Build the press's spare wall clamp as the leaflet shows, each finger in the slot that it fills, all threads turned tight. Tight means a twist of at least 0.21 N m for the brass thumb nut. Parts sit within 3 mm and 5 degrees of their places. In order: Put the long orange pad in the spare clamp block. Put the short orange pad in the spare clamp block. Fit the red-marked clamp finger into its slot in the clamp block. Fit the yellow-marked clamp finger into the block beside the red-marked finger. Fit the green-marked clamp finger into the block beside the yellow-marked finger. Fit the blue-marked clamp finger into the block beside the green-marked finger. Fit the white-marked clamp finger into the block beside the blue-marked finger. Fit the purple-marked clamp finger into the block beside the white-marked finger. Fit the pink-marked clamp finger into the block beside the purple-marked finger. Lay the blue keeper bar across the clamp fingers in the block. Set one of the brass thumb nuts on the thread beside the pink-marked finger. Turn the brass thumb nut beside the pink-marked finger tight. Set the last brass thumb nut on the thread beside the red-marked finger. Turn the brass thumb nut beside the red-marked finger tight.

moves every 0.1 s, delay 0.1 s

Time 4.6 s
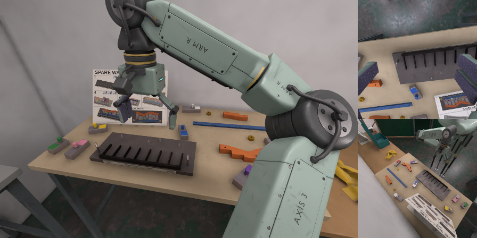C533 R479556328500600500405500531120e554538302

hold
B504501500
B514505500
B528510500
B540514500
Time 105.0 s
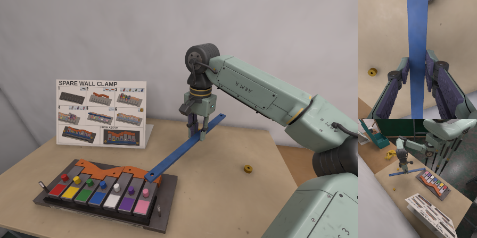C533 R507582346503600500413503549026e572551293

R449498474498463501500e482489515
R449498474499463500500e479486516
R449498475499463500500e475494523
R449498475498463500500e470500529
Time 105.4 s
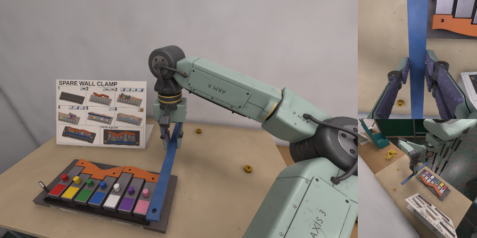C533 R488582336503600500400503501026e563548301

R450498475498464500500e466502530
R449498475498464500500e463502530
R450498475498464500500e459501528
R451498475498464500500e455501526
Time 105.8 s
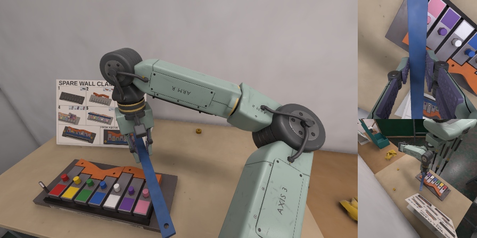C533 R466582325504600500415503447026e547549314

R450499475498464500500e451502525
R450503475498464500500e449505523
R452510476498466500500e450508519
R462520481499472500500e460513515
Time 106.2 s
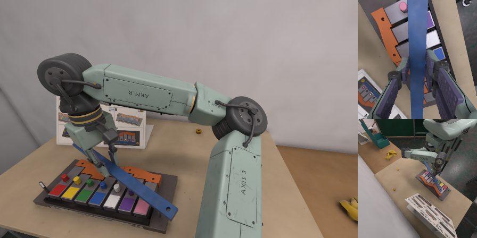C533 R443584313505600499462501408026e525551324

R471526486499479500500e471515512
R484521492499489500500e485512507
R494511496499496500500e495506503
R500503499
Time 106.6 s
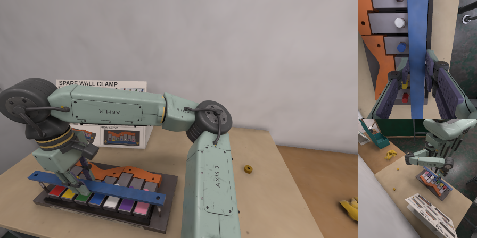C533 R434593309505600499483500402026e517556327

hold
hold
hold
R501498501
R501498501501501500500
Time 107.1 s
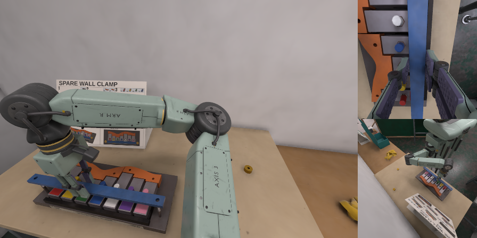C533 R434594309504600499482500402026e517557327

R501499501501501501500
R501501500
R500503500
R500503500
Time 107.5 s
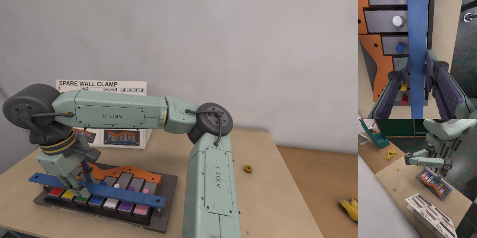C533 R435596309503600500482500402026e518558328

R500502499
R500502499
R500503500
R500503500
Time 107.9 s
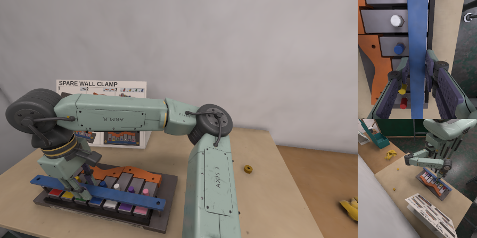C533 R435598309503600500482500402026e518559328

R501503500
R501503500
R500503499
R500503499
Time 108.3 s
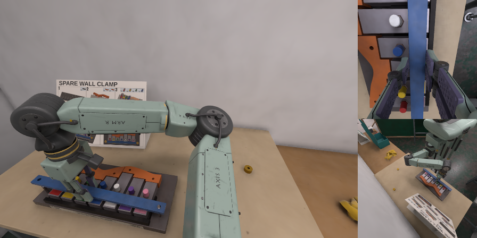C533 R435601309503600500481500402026e519560328

R500502500
R500502500
R500503500500500499500
R500504500
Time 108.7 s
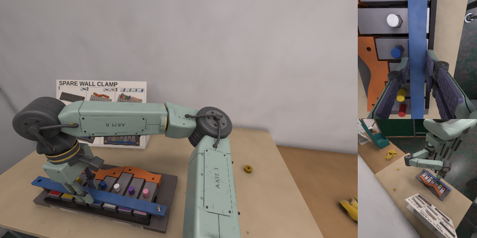C533 R435602309504600499482500402026e518561328

R500504500
R500503500
R500502500
hold
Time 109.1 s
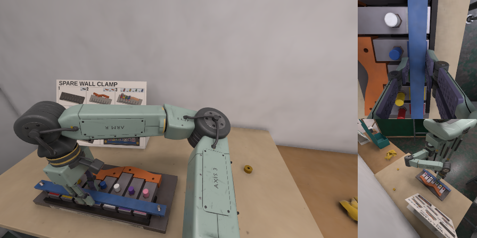C533 R435604309505600499482500402026e518562329

hold
R500502501
hold
R499502501
R499502500
hold
R500502499
hold
R501502499
R501502500
hold
R501502501
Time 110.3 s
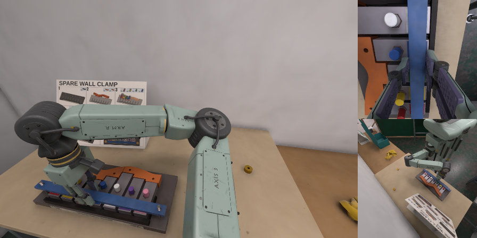C533 R435604310504600499482500402026e518562329

R500502502
hold
R499502501
hold
R498502500
R499502499
R500502499
R501502499
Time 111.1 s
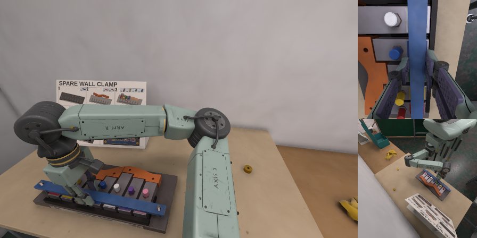C533 R434604309504600500482500402026e518562329

R502502499
R502502500
R502502501
R501500502
R500500502
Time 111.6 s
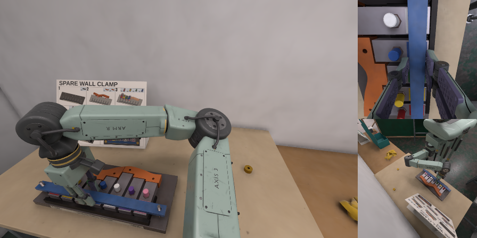C533 R435605309504600499482500402026e519562329

hold
R499499500501500500500
hold
hold
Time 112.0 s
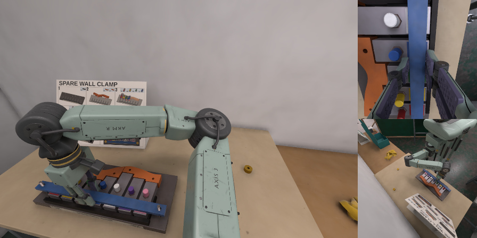C533 R435605309504600500482500402026e518562329

R500498500500500499500
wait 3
R500500500500500500510
R500500500500500500508
hold
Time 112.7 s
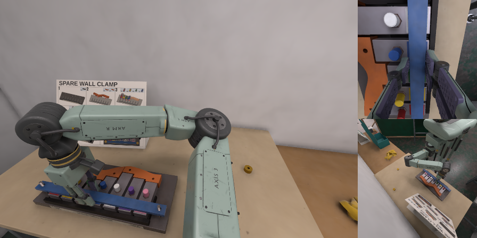C533 R435605309504600500482500402032e519562329

hold
R500499500500500500500
R500494500500500501500
R500486500
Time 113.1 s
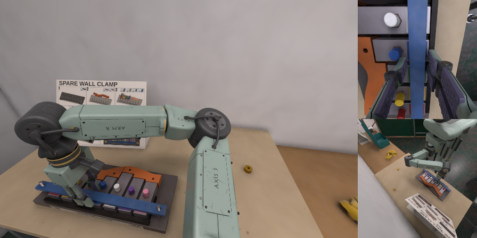C533 R435603309503600500482500402034e519562329

R501475501
R504471501500502500516
R514479503501505500500
R527490507501510500500
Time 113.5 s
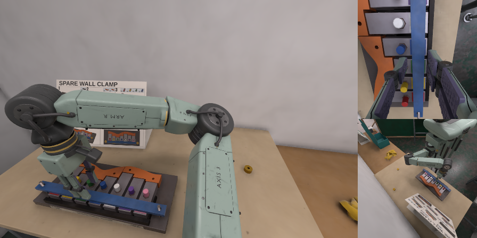C533 R437593310503600500479501402039e521557327

R543497512500516500500e548496486
R554499514500520500500e563487474
R560500515500523500500e566491468
R560500515500523500500
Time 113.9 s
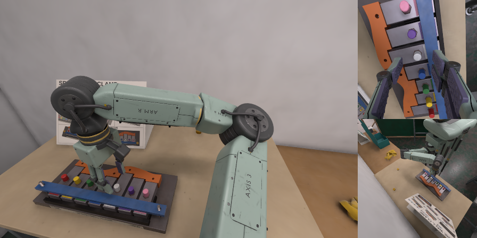C533 R459592316502600500453501412050e544554318

R561500516500523500500
R560500516501522500500e551495456
R561500516501523500500e549491449
R560499515500523500500e541500454
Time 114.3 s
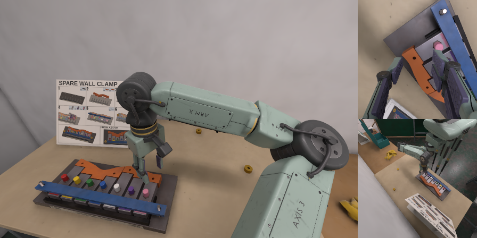C533 R485593323501600500425501433050e569554299

R561500516500523500500e535507457
R562501516500523499500e529495451
R561500515500523499500e523491451
R559499515501522500500e518498459
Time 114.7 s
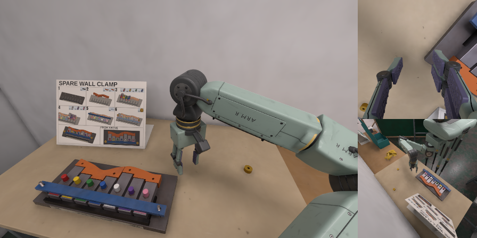C533 R512592330501600500407501463050e582554279

R560500516501522500500
R562500516500523499500
R562500516500524499500
R559504516500523500500
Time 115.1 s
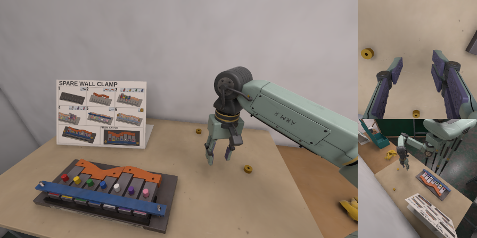C533 R541593337500600500400500501050e588556266

R560513516500522500500
R555523515500521499500
R544531512501517499500
R530530509501511499500
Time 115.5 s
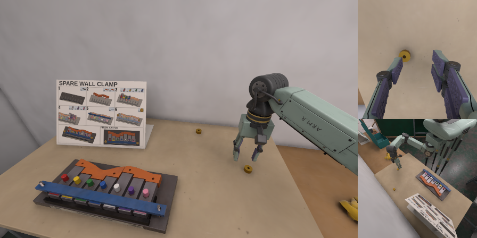C533 R561601343499600499404500527050e591562260

R516522505501506499500
R505512503
R500504501
R499502500500500500500
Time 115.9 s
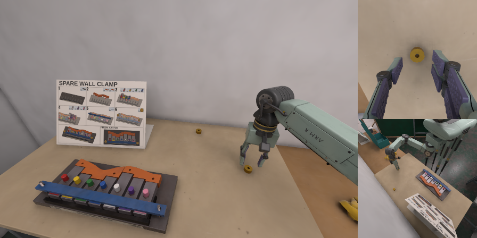C533 R565607344500600500405500532050e592565259

hold
R499500501
R499501501
R500504500
